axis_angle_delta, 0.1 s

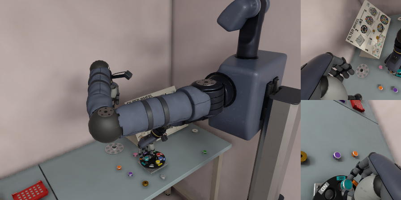R 455 134 74, 0 -1 -100, 64 77 -1, 10, tips 15 28 124, 16 63 125, 6 45 63, -10 43 56, -22 42 51. L 490 282 431, 0 0 -100, -64 77 0, 42, tips 15 -18 125, 21 -75 125, 4 -75 125, -12 -76 122, -27 -78 109. Camera -285 844 891, 63 -65 -42, -72 -69 -3

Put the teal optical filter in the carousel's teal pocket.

right position: 0.1 0.0 -0.5; rotation: 0.97 -0.19 0.12 0.9; gripper: 0.0; thumb: 0.1 1.1 -0.3; index: 0.1 -0.9 -0.3; middle: 0.0 0.0 0.0; ring: 0.0 0.0 0.0; little: 0.0 0.0 0.1
left position: 0.0 -0.1 0.1; gripper: 4.2; thumb: 0.0 0.0 -0.1; index: 0.0 0.0 0.0; middle: 0.0 0.0 0.0; ring: 0.0 0.0 0.0; little: 0.0 0.0 0.0
